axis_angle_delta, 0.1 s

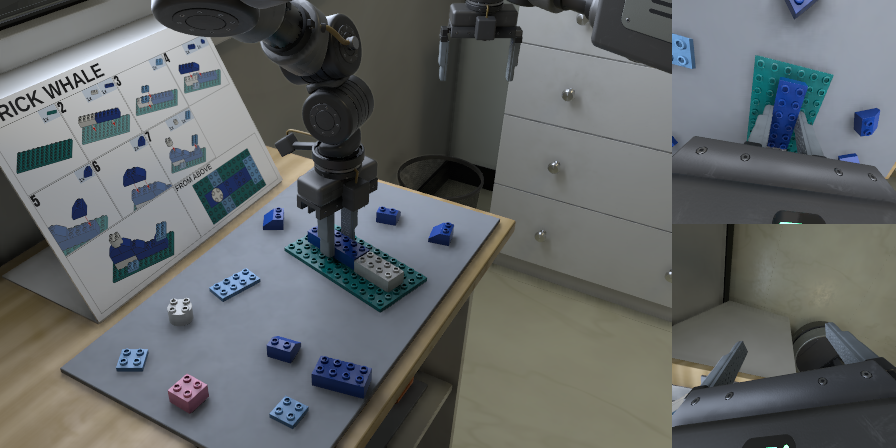R 619 -204 126, 0 0 -100, -59 -81 0, 110. L 439 230 34, 1 0 -100, 16 -99 0, 30. Base. Camera -246 713 637, 68 -47 -56, -57 -82 0

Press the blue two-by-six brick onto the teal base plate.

right position: 0.1 0.0 0.0
left position: 0.0 0.0 -0.3; rotation: -0.73 0.65 -0.21 0.4; gripper: 0.0
base: 0.0 0.0 0.0
